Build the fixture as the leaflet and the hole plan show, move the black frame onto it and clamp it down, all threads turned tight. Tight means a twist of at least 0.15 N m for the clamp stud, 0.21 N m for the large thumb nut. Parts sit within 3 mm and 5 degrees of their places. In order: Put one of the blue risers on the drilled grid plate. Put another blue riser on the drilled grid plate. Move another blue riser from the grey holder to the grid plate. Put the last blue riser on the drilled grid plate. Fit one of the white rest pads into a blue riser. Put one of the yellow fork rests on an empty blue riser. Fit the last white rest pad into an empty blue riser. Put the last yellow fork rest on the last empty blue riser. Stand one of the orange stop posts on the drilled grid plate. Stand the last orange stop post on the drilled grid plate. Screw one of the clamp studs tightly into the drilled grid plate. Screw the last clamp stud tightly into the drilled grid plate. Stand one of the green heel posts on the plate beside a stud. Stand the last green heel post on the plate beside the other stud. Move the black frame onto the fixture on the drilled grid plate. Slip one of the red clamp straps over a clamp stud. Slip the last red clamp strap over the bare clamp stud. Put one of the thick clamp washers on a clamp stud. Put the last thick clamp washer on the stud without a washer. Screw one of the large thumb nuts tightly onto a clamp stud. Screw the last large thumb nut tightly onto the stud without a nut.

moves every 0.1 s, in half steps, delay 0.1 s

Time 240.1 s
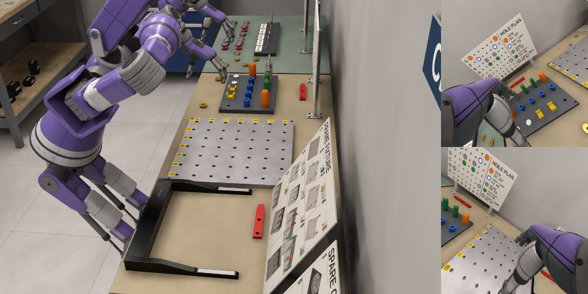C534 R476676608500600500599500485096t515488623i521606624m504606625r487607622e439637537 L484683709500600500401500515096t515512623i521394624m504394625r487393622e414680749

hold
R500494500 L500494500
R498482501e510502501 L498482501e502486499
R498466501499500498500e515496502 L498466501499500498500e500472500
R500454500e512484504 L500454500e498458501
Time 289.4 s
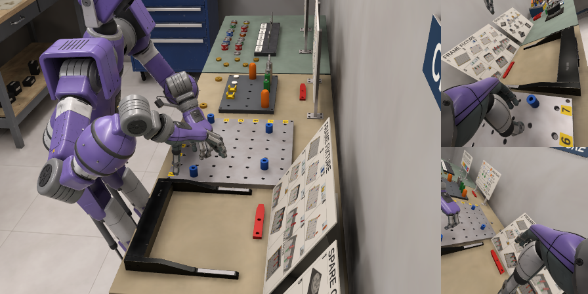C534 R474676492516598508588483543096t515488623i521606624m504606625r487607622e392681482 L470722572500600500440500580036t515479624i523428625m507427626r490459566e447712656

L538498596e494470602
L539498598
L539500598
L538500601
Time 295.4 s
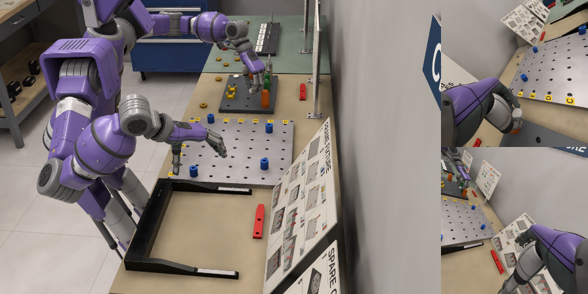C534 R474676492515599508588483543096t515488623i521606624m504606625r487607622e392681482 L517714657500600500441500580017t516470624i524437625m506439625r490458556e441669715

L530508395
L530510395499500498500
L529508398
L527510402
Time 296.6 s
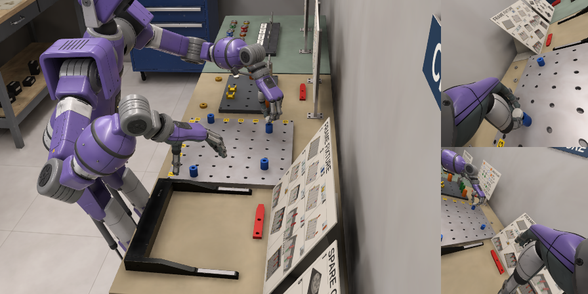C534 R474676492516598508588483543096t515488623i521606624m504606625r487607622e392681482 L528721618500600500441500580017t516470624i524437625m506439625r490458556e462685688

L501524502
L501522502
L500514500
hold
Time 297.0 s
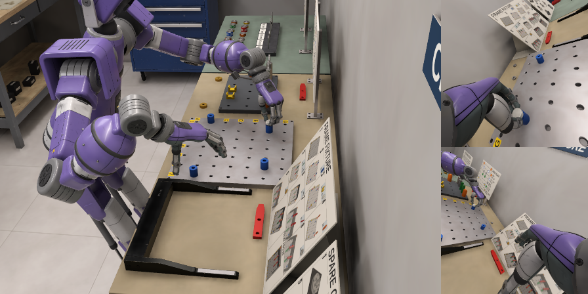C534 R474676492515598508588483543096t515488623i521606624m504606625r487607622e392681482 L529725618500600500441500580017t516470624i524437625m506439625r490458556e461687688

hold
Lt500494499i499503499m500503499
Lt501500500i500501500m500501500
Lt500501500i500499500m500499500
Lt500501500i500498500m500498500
Lt500502500i500497500m500497500
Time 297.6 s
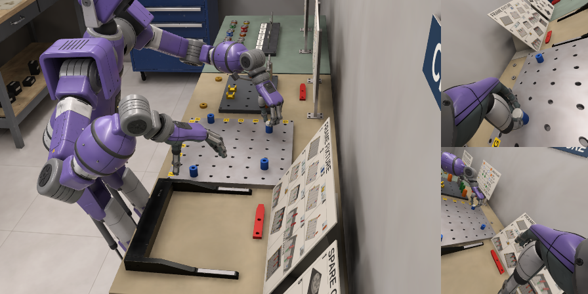C534 R474676492516598508588483543096t515488623i521606624m504606625r487607622e392681482 L529726618500600500441501580019t516471624i524437625m506438625r490458556e461687688

Lt500503500i500497500m500497500
Lt500509500i500492500m500490500r500501504
Lt500509500i500491500m500488500r500501505
Li500492500r500500506
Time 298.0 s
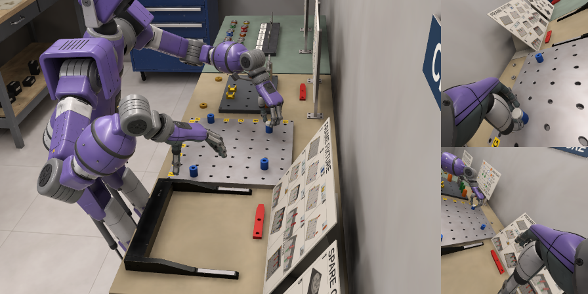C534 R474676492515598508588483543096t515488623i521606624m504606625r487607622e392681482 L528726618500600500441500580027t516475624i524432625m506434625r490458556e461687688

Lr500501506
Lr500501505
hold
hold
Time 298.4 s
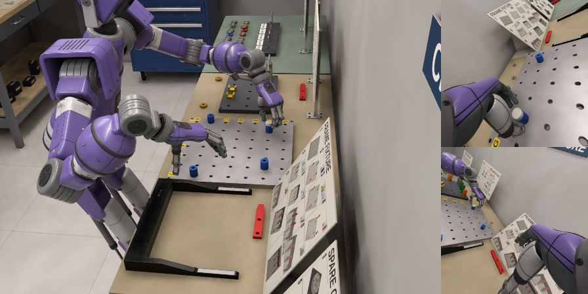C534 R474676492516598508588483543096t515488623i521606624m504606625r487607622e392681482 L528726618500600500441500580043t515482624i524424625m506424625r490459564e461687688

Lr500500501
L500490500
L500470500500498500500
L494462518500492500500
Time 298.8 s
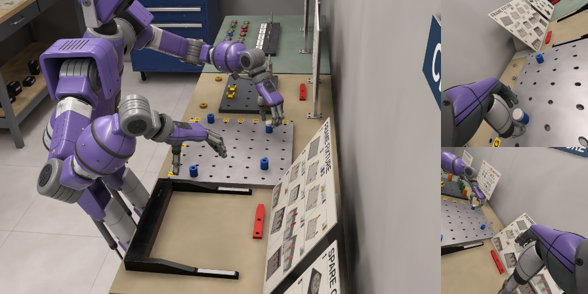C534 R474676492515598508588483543096t515488623i521606624m504606625r487607622e392681482 L528724618500600500440500580043t515482624i524424625m506424625r490460566e461687688

L483468545500484500500
L474478572501480502500
L468482590501478502500
L465486596500476500500
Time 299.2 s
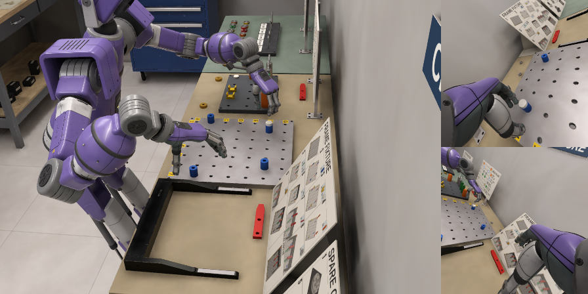C534 R474676492516598508588483543096t515488623i521606624m504606625r487607622e392681482 L524718629500600500431500573043t515482624i524424625m506424625r490460566e457683696

L464488597500476500500
L464490595500476500500
L465494596501476502500
L465498596499476503500
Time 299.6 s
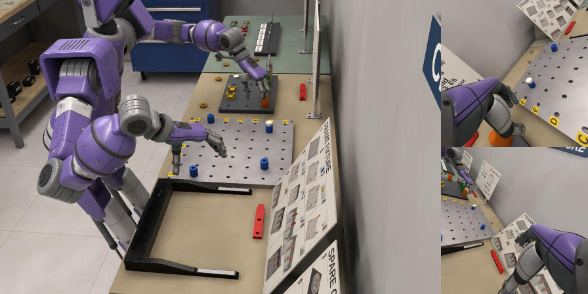C534 R474676492516598508588483543096t515488623i521606624m504606625r487607622e392681482 L516715650501600500419501559043t515482624i524424625m506424625r490460566e442674712

L465502599498474501500
L464506597500474500500
L464512595501476502500
L465516596501476502500e466378506
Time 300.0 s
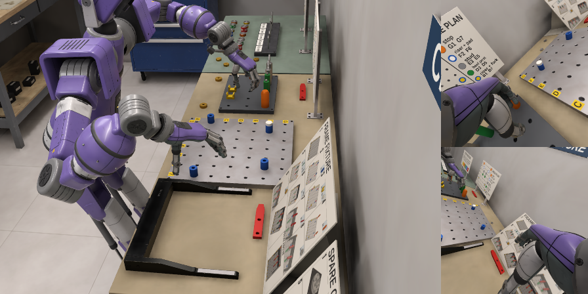C534 R474676492516598508588483543096t515488623i521606624m504606625r487607622e392681482 L508716671500600500409500542043t515482624i524424625m506424625r490460566e429652723

L467518595500476500500e473404498
L466518598500476500500
L466518594500476500500
L473526575500480500500
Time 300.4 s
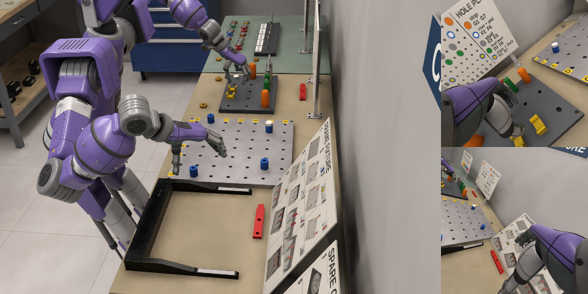C534 R474676492516598508588483543096t515488623i521606624m504606625r487607622e392681482 L501720692500600500403500525043t515482624i524424625m506424625r490460566e423629723

L484532547501484502500
L492530521501490502500
L499514506
hold
